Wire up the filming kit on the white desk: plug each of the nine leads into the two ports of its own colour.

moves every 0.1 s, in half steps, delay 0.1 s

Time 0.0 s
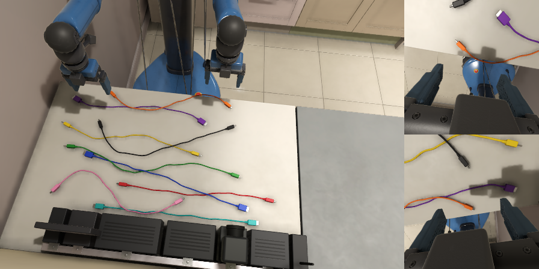C566 R416690372500600500401500510094e415648451 L523690382500600500401500510094e522655459

hold
B502500500
B506501500
B512503500
B518504500
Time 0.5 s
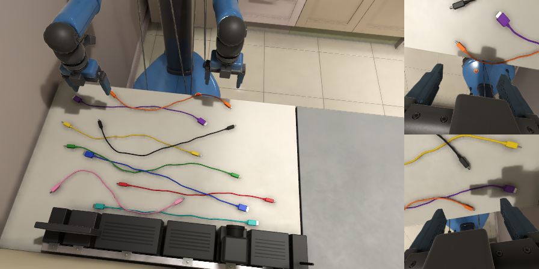C566 R416690371500600500401500510094e415648449 L523690381500600500401500510094e522655458

B523505500
B527506500
B530507499
B532507499
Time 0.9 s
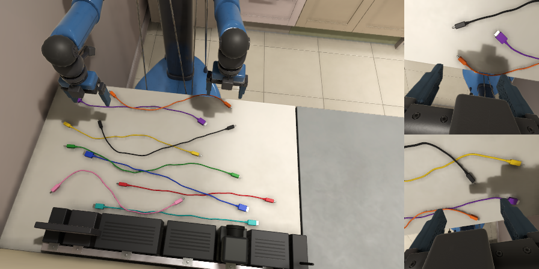C566 R417690360500600500401500510094e417648440 L524690369500600500401500510094e524655448

B532507500
B532506500
B530506499
B528506499
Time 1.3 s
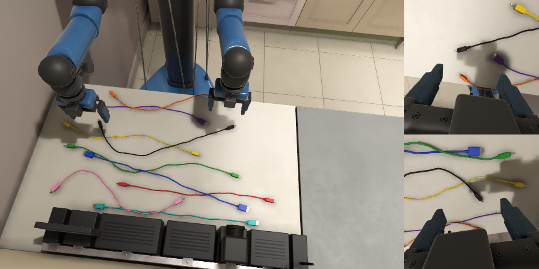C566 R418690345500600500401500510094e418648425 L525690355500600500401500511094e525655433

B524505500
B520504500
B515503500
B510502500
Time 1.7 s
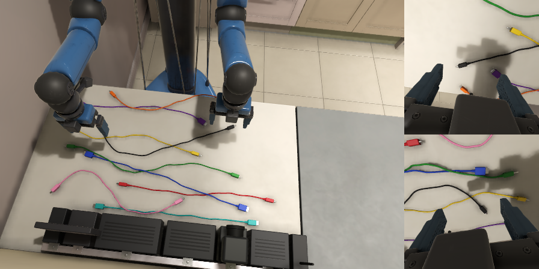C566 R419691334500600500401500510094e419648414 L526691344500600500401500511094e526655421

hold
hold
hold
hold
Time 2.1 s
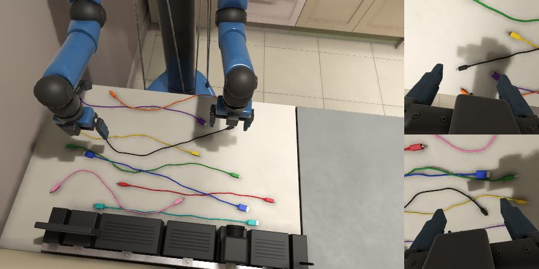C566 R419690333500600500401500510094e419648411 L526690342500600500401500511094e526655419

hold
hold
R501500492496506500460 L504500486496494500460
R502500484490514501460 L507500475490486501460
